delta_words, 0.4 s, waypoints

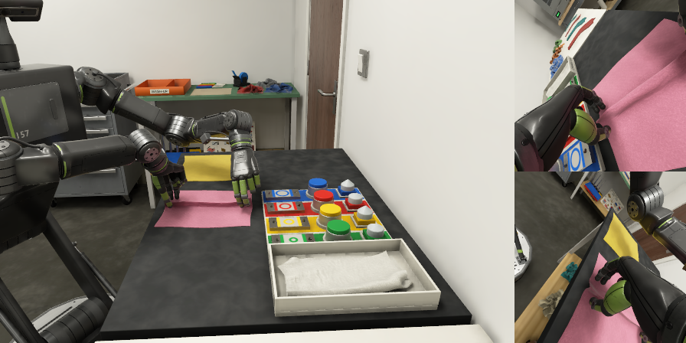R -254 469 931, 18 98 -1, 2 0 100, 34, tips 15 22 125, 23 71 126, 7 71 126, -10 40 66, -21 39 60. L -45 469 927, 17 99 0, 2 0 100, 34, tips 15 -23 124, 23 -71 125, 6 -71 125, -10 -40 66, -21 -39 60. Base. Camera 494, -1 38 92, 100 2 0

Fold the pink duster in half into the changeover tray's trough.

R down 6 near 2 tipaway 2 ccw 1 close 1t500501500i500500500m500500500r500500500l499500500 L down 6 near 2 tipnear 3 cw 1t500500500i500500501m500500500l500500500 B500500500
